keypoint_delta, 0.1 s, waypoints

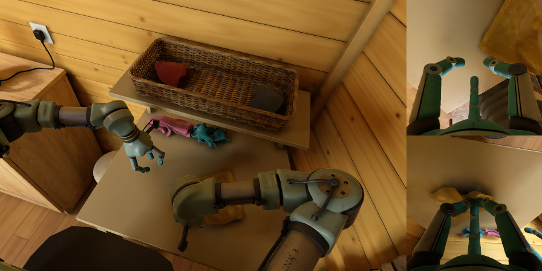R 14 727 252, 3 98 17, -77 -8 63, 1, tips 0 -9 148, 7 5 149, -6 4 149. L -127 735 443, 34 94 -5, 93 -34 -15, 40, tips 0 28 146, 24 -14 146, -24 -13 146. Base. Camera 874, 6 79 61, 100 -7 0

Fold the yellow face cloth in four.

R495498493512502483481499508t500521488i475485481m524485481 L501501503504498492496502499t500500500i500500500m500500500 B500500500
